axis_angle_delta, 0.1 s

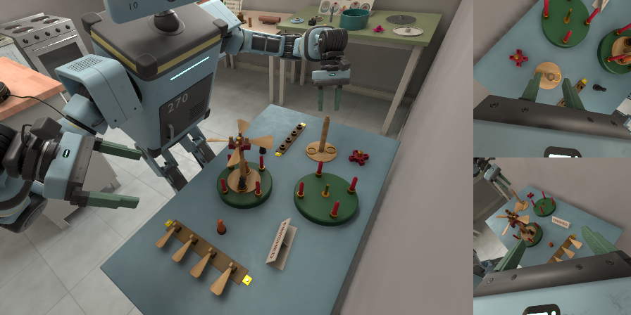R 380 -383 380, 51 62 -59, 77 -64 -1, 110. L 524 251 203, 23 -36 -90, -85 -53 0, 42. Base. Camera 740 -487 700, -48 53 -70, 80 59 -10

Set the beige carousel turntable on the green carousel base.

right position: 0.0 0.0 0.0
left position: 0.0 -0.1 -0.8; rotation: 0.20 0.33 0.92 0.1
